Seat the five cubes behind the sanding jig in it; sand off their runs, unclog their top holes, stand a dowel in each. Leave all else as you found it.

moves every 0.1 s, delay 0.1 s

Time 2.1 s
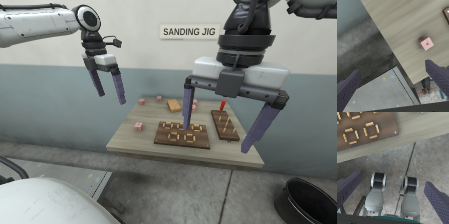C535 R526554298500600500586500449128e581498248 L437559358500600500586500449128e392505299 E530535

hold
B502500504
B507500514
B514500529
L499501500 B521501543
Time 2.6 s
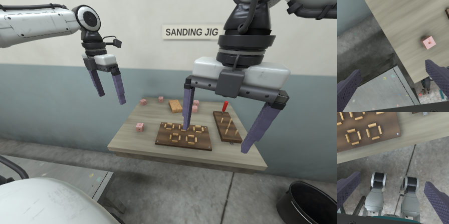C535 R526554298500600500586500449128e581498246 L437559358500600500586500449128e393505299 E530535

R499500501 B527501554
B531502563
L499500500 B534502569
B535502572
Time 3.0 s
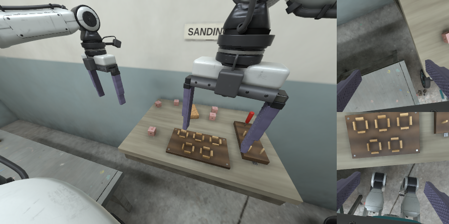C535 R526554298500600500586500449128e581498244 L437559357500600500586500449128e393505299 E530535

B535502572
B534503569
B531502563
B526502555
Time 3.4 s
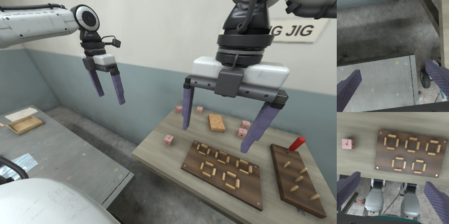C535 R526554298500600500586500449128e581498244 L437559357500600500586500449128e393505299 E530535

B521501544
L501500500 B515501530
B507500516
R501500499 L502499500
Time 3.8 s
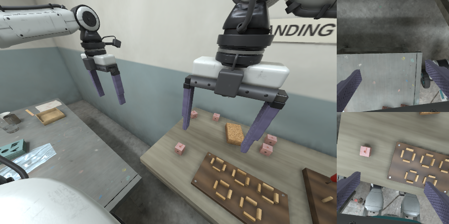C535 R526554298500600500586500449128e581498247 L437559357500600500586500449128e392505298 E530535

hold
hold
hold
hold
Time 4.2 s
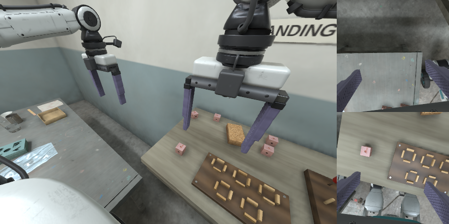C535 R526554298500600500586500449128e581498248 L437559358500600500586500449128e392505298 E530535

hold
E492502
E468507
E435514
E403520
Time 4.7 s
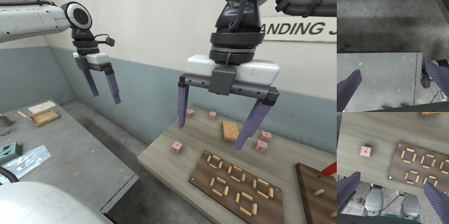C536 R521553300500600500590500455128e579498254 L428559353500600500590500456128e388504291 E526536

E383525
E380525
E396522
E428515
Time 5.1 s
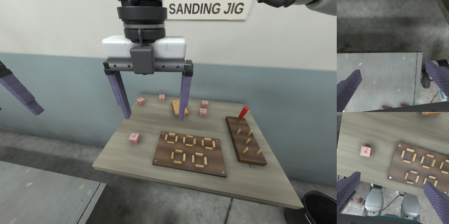C542 R485551303500600500600500502128e558495289 L378557307500600500600500502128e371502233 E499542

hold
hold
hold
hold
